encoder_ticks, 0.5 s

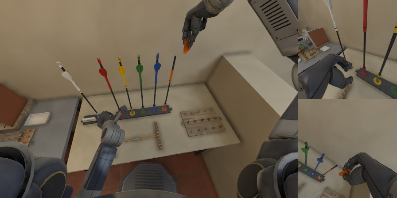R joints 35 105 -57 84 78 -95 38, 540 -132 575, -1 0 -100, 98 19 -1, 4, tips 14 35 124, 24 55 125, 6 54 126, -10 43 56, -22 42 51. L joints -1 -20 -19 125 -47 -74 90, 386 214 217, 45 -10 -89, -42 -90 -11, 22, tips 16 -28 125, 24 -66 125, 7 -65 126, -10 -40 66, -21 -39 60. Torso joints 638. Base. Camera 106 2 790, 59 2 -81, 4 -100 0
2449,3242,1394,3005,2938,964,2475,4,14,35,124,24,55,125,6,54,126,-10,43,56,-22,42,51,2036,1817,1837,3465,1516,1206,3069,22,16,-28,125,24,-66,125,7,-65,126,-10,-40,66,-21,-39,60,638,0,0,2048

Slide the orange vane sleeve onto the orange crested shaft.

2368,3238,1352,2907,2894,1003,2450,0,15,44,122,23,50,124,6,49,124,-10,44,55,-22,42,51,2036,1815,1837,3467,1516,1207,3069,23,16,-28,125,24,-66,125,6,-66,126,-10,-40,66,-21,-39,59,638,0,0,2048
